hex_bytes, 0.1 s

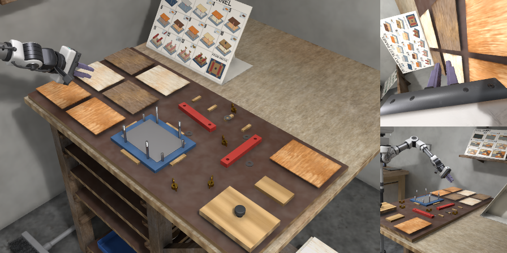R -335 825 1295, 57 60 56, -42 80 -43, 14. Base. Camera 1837, 0 63 77, 100 0 0

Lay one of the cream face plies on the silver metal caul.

76D7E681B7FA7F47FCE08800800800
